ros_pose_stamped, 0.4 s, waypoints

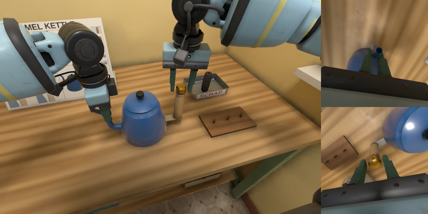R 544 -169 961, 0 0 -100, 29 96 0, 40. L 545 57 900, -1 0 -100, 100 6 -1, 14. Camera 218 -21 1230, 68 -18 -71, -25 -97 0
right_pose: {position: {x: 0.5438, y: -0.1687, z: 0.9613}, orientation: {x: -0.147, y: -0.989, z: -0.002, w: 0.001}}
right_gripper: {position: 0.0400}
left_pose: {position: {x: 0.5454, y: 0.0572, z: 0.9001}, orientation: {x: -0.684, y: -0.729, z: 0.002, w: 0.002}}
left_gripper: {position: 0.0140}

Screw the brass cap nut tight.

right_pose: {position: {x: 0.5433, y: -0.1682, z: 0.9613}, orientation: {x: 0.282, y: -0.960, z: -0.003, w: 0.001}}
left_pose: {position: {x: 0.5454, y: 0.0577, z: 0.9001}, orientation: {x: -0.684, y: -0.729, z: 0.001, w: 0.002}}
left_gripper: {position: 0.0095}
